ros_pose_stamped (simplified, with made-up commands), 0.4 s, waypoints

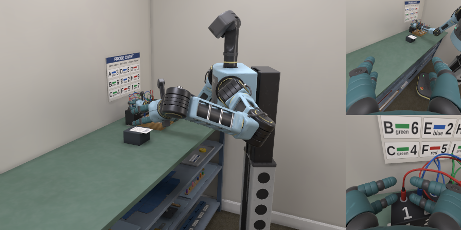R 606 -655 145, 82 -57 -6, -57 -82 -1, 21, tips 19 -19 109, 19 19 109, -19 19 109, -19 -19 109. L 362 461 392, 31 -86 -41, -94 -34 0, 112, tips 19 66 131, 19 -66 131, -19 -66 131, -19 66 131. Base. Camera 292 1448 685, 1 -96 -28, -100 -1 0
right_pose: {position: {x: 0.6063, y: -0.6546, z: 0.1446}, orientation: {x: 0.694, y: -0.222, z: 0.654, w: 0.202}}
right_gripper: {position: 0.0214}
right_thumb: {thumb_x: 0.0186, thumb_y: -0.0188, thumb_z: 0.1089}
right_index: {index_x: 0.0186, index_y: 0.0188, index_z: 0.1092}
right_middle: {middle_x: -0.0186, middle_y: 0.0189, middle_z: 0.1091}
right_ring: {ring_x: -0.0186, ring_y: -0.0191, ring_z: 0.1093}
left_pose: {position: {x: 0.3616, y: 0.4607, z: 0.3919}, orientation: {x: 0.686, y: -0.482, z: 0.448, w: 0.312}}
left_gripper: {position: 0.1117}
left_thumb: {thumb_x: 0.0186, thumb_y: 0.0660, thumb_z: 0.1311}
left_index: {index_x: 0.0186, index_y: -0.0661, index_z: 0.1311}
left_middle: {middle_x: -0.0186, middle_y: -0.0661, middle_z: 0.1311}
left_ring: {ring_x: -0.0186, ring_y: 0.0661, ring_z: 0.1310}
base: {forward: 0.0000, left: 0.0000, turn_left: 0.000}

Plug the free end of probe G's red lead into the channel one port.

right_pose: {position: {x: 0.5756, y: -0.6323, z: 0.1999}, orientation: {x: 0.698, y: -0.230, z: 0.648, w: 0.200}}
right_gripper: {position: 0.0213}
right_thumb: {thumb_x: 0.0186, thumb_y: -0.0188, thumb_z: 0.1096}
right_index: {index_x: 0.0186, index_y: 0.0187, index_z: 0.1093}
right_middle: {middle_x: -0.0186, middle_y: 0.0188, middle_z: 0.1092}
right_ring: {ring_x: -0.0186, ring_y: -0.0192, ring_z: 0.1090}
left_pose: {position: {x: 0.3612, y: 0.4611, z: 0.3918}, orientation: {x: 0.686, y: -0.482, z: 0.448, w: 0.312}}
left_thumb: {thumb_x: 0.0186, thumb_y: 0.0661, thumb_z: 0.1310}
base: {forward: 0.0000, left: -0.0001, turn_left: 0.000}
